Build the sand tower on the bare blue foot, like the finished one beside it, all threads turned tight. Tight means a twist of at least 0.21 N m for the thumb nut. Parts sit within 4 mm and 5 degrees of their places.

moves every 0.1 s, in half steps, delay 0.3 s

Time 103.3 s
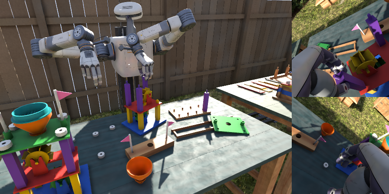C524 R445560431500600500539500408053t515513624i524580625m506581626r490540566l479539560e360529485 L499573479500600499431500573017t515470624i524438625m506438625r490457556l478458550e560500511

hold
L500500500
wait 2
R493484489 Lt501491498i499505499m500504499
R482468476 L500498500t500501500i500501500m500501500
R467456456 L500494500t500502500i500498500m500498500
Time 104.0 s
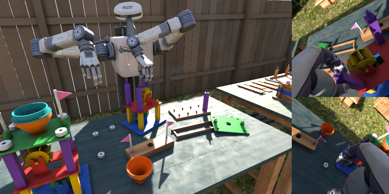C524 R445560431500600500539500408053t515513624i524580625m506581626r490540566l479539560e360529485 L499576479500600499431500573017t515470624i524438625m506438625r490457556l478458550e560501510

R456456440 L500488500t500504500i500496500m500496500
R448460430 L500468500t500509500i500488500m500489500r500501502l500501501e500478515
R447470427 L504446501t500510500i500487500m500488500r500504504l501502505
R453480435 L530432503500502500500i500491500m500492500r500501505l500501504
R460490446 L563432505500506500500r500501503l501502504
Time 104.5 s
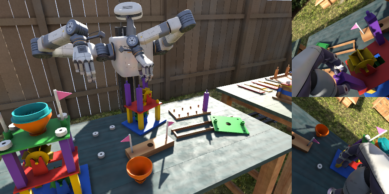C524 R439553424500600500539500408053t515513624i524580625m506581626r490540566l479539560e360528485 L499575479500600499431500573022t515473625i524436626m506435625r490457556l478458550e560501510

R474502463 L605454505500510500500r500499505l500501504
R486510477 L632482507500514500500l501501504
R493510489 L648506510500516500500l500500503
L648518510501518498500r500500502e630552609
L644526509501518498500l500500501e616560618
